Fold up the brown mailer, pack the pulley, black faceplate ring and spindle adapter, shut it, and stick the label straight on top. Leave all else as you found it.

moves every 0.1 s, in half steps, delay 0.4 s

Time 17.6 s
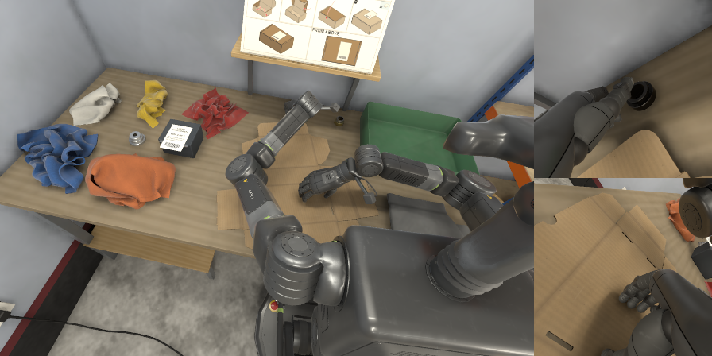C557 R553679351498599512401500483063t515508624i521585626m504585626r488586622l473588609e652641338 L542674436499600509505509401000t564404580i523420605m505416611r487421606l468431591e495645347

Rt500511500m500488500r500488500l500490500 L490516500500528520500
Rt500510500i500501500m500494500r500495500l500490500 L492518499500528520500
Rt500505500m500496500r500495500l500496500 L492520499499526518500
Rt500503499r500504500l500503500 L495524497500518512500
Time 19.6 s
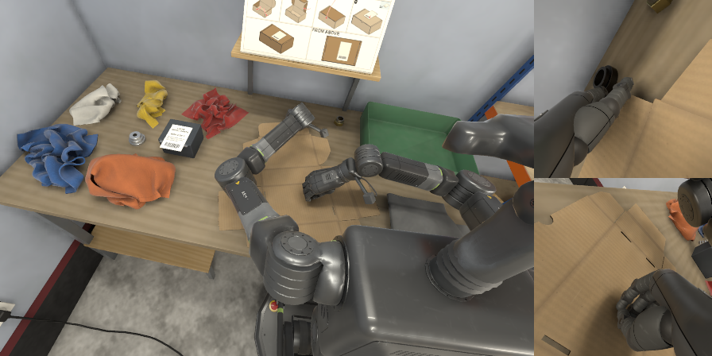C557 R553679351498599511401500484000t518557615i521568624m504555623r488563622l472565610e652641338 L538684431476596513461503408000t564404580i523419605m505416611r487421606l468431591e488646344

R506506499502500498500i500495501 L501498496
R510512500503502495500i500496501m500506502 L501496494
R518490497501506494500i500494500 L497494494497508492500
R528460495499514496500i500494500 L496488499493518485500
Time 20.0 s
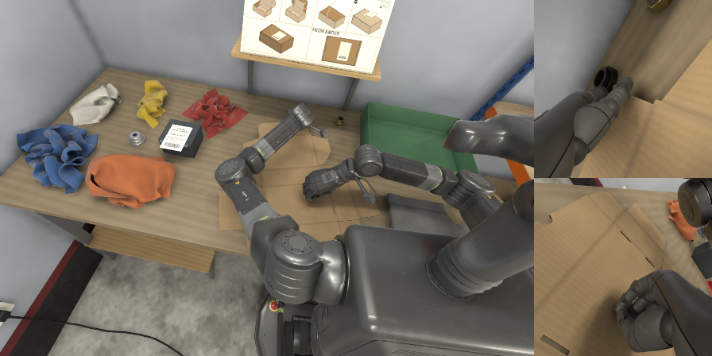C557 R553679351499599512401501484000t518556615i521566624m504555623r488563622l472565610e652641338 L538684431476596514461503408000t564404580i523420605m505416611r487421606l468431591e487646344

R551448503498520500500 L494484501490526477500
R578462514496524503500i500500501 L496478501487526474500
R600484525495526505500i500501500 L496478499487520472500
R605492528493526505500 L500478498486514470500
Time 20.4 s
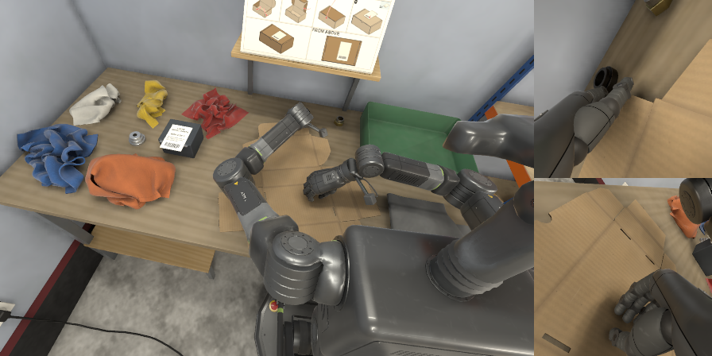C557 R554679351501599513401503485016t515533624i521565625m504562625r488563622l472565610e653640338 L538684430477596513460503408000t564404580i523419605m505416611r487421606l468431591e486646344

R603496528493524505500 L501480496486508466500
R603496530495524505500e582490445 L501478494485504464500
R594502526497522505500e570490447 L502476489488494468500
R581510522496520503500 L505472485491484473500
